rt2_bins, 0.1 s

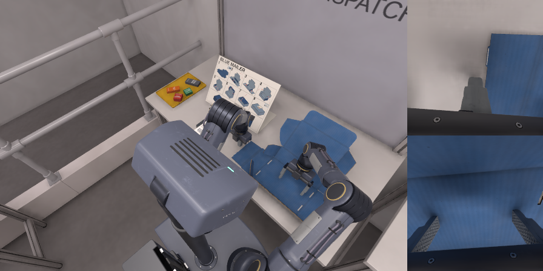R 483 -30 817, -34 -1 -94, 2 -100 0, 110. L 470 296 828, 0 0 -100, 0 -100 0, 0. Base. Camera -48 -148 1831, 33 50 -80, 76 -65 -9

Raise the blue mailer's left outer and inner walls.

0 128 128 128 128 128 128 1 128 128 128 128 128 128 254 128 128 128
